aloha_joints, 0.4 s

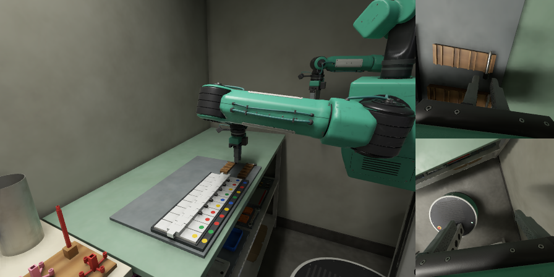R joints 24 111 -8 126 -65 92 -149, 360 -452 266, 0 0 -100, 0 -100 0, 110. L joints 99 20 -110 96 -84 72 -96, 571 31 50, 0 0 -100, 17 -99 0, 21. Torso joints 559. Base. Camera 84 869 465, 59 -75 -30, -79 -61 -4
[1.723, 0.342, -1.923, 1.674, -1.458, 1.255, -1.679, 0.19, 0.421, 1.933, -0.142, 2.207, -1.127, 1.606, -2.601, 1.00, 0.559, 0.000, 0.000, 0.000]

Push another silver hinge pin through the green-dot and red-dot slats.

[1.699, 0.336, -1.935, 1.664, -1.481, 1.238, -1.677, 0.19, 0.421, 1.933, -0.142, 2.207, -1.127, 1.606, -2.601, 1.00, 0.560, 0.000, 0.000, 0.000]
